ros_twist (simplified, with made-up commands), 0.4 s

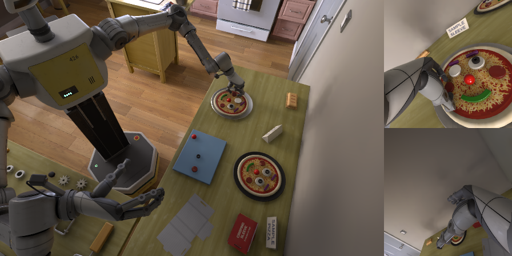R 708 -38 1345, -10 98 -17, 99 10 2, 104, tips 9 -10 133, 25 112 135, 7 113 135, -11 113 131. L 451 719 868, 2 1 -100, -94 -34 -2, 20, tips 16 -26 122, 17 -76 123, 7 -47 78, -11 -44 69. Camera 917 -65 1831, -40 37 -84, 67 74 0

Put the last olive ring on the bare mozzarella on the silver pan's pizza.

right_twist: {linear: {x: 0.000, y: 0.000, z: 0.000}, angular: {x: 0.00, y: 0.00, z: 0.00}}
right_gripper: {position: 0.104}
right_thumb: {thumb_x: 0.000, thumb_y: 0.000, thumb_z: 0.000}
right_index: {index_x: 0.000, index_y: 0.000, index_z: 0.000}
right_middle: {middle_x: 0.000, middle_y: 0.000, middle_z: 0.000}
right_ring: {ring_x: 0.000, ring_y: 0.000, ring_z: 0.000}
left_twist: {linear: {x: 0.001, y: 0.001, z: 0.018}, angular: {x: 0.00, y: 0.00, z: 0.00}}
left_gripper: {position: 0.021}
left_thumb: {thumb_x: 0.000, thumb_y: 0.000, thumb_z: 0.000}
left_index: {index_x: 0.000, index_y: 0.000, index_z: 0.000}
left_middle: {middle_x: 0.000, middle_y: 0.000, middle_z: 0.000}
left_ring: {ring_x: 0.000, ring_y: 0.003, ring_z: 0.002}
